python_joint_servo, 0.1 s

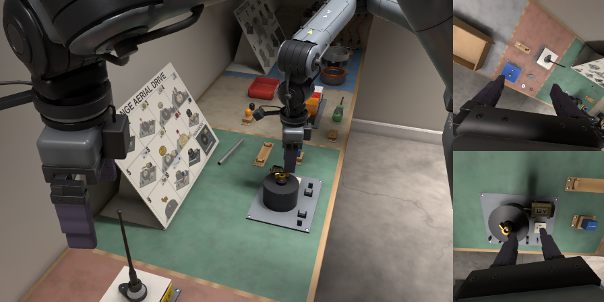R joints 102 43 -117 120 -70 -2 -28, 399 -208 106, 1 0 -100, 23 -97 0, 46. L joints 145 -9 128 85 71 49 43, 524 392 436, 11 -5 -99, 33 -94 8, 94. Torso joints 536. Base. Camera 259 680 750, 28 -78 -57, -95 -33 -1
right.servo_j([1.787, 0.753, -2.040, 2.102, -1.214, -0.028, -0.491])
right.gripper.move(0.046)
left.servo_j([2.524, -0.152, 2.232, 1.478, 1.245, 0.856, 0.754])
left.gripper.move(0.094)
torso.move(0.536)
base.move(0.000, 0.000, 0.000)

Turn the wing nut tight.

right.servo_j([1.793, 0.715, -2.054, 2.121, -1.197, -0.029, -0.533])
left.servo_j([2.521, -0.154, 2.230, 1.483, 1.243, 0.851, 0.749])
torso.move(0.538)
